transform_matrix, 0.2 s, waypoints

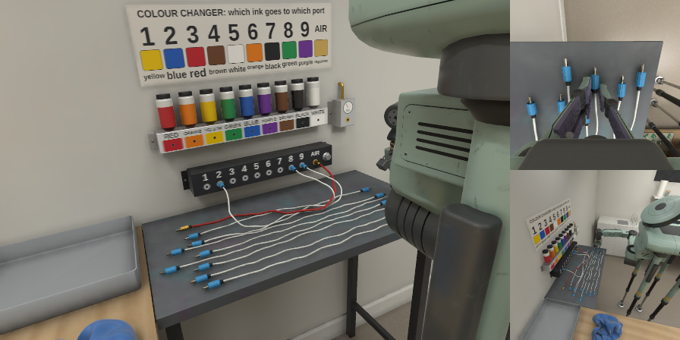R 561 -323 20, 0 -13 -99, -100 1 -1, 12. Base. Camera -10 360 416, 88 -35 -33, -40 -91 -8
matrix: -0.008 -1.000 0.004 0.561 -0.992 0.008 -0.130 -0.323 0.130 -0.005 -0.992 0.020; gripper: 0.012
base: 0.000 0.000 0.000

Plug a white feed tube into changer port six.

matrix: 0.018 -1.000 0.004 0.561 -0.992 -0.018 -0.128 -0.321 0.128 -0.001 -0.992 0.041; gripper: 0.000
